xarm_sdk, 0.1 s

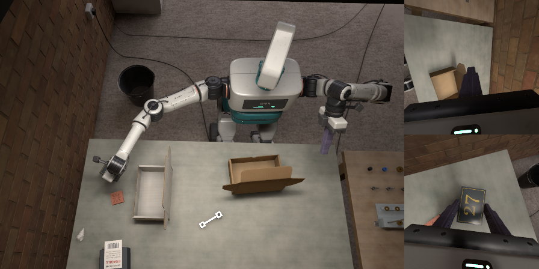R 406 -742 53, -17 -33 -93, -89 46 0, 70. L 432 180 371, 57 0 -82, 82 9 57, 0. Base. Camera 834 -317 1518, -39 1 -92, 2 100 1
right.set_servo_cartesian([405.8, -741.6, 52.6, 179.9, -21.8, -117.6])
right.set_gripper_position(462)
left.set_servo_cartesian([431.6, 179.5, 370.7, 145.4, 3.1, 94.2])
left.set_gripper_position(0)
base.move(0.0, 0.0, 0.0)

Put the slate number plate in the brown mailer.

right.set_servo_cartesian([419.0, -729.4, 88.7, 180.8, -20.7, -113.9])
right.set_gripper_position(395)
left.set_servo_cartesian([431.5, 179.8, 370.7, 145.4, 3.1, 94.2])
base.move(-0.1, 0.0, 0.0)
